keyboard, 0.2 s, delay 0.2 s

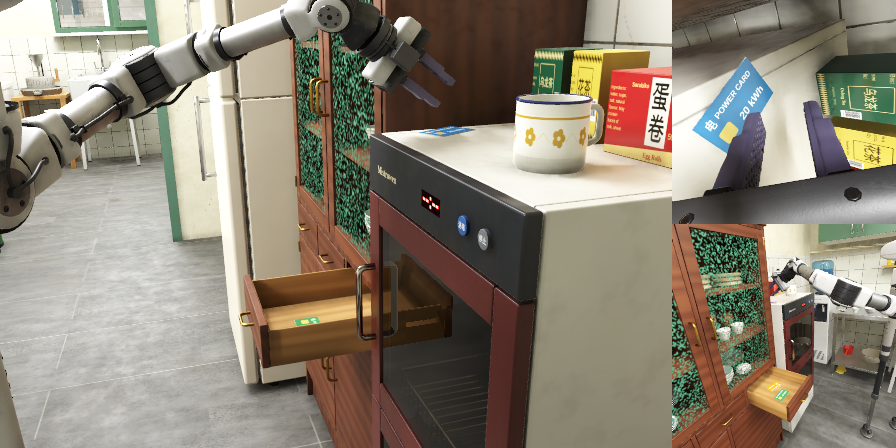R 168 110 1014, 76 61 21, 59 -79 17, 32. Camera 641, -1 32 95, 100 3 0

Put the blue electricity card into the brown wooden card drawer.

> d14 f17 w4
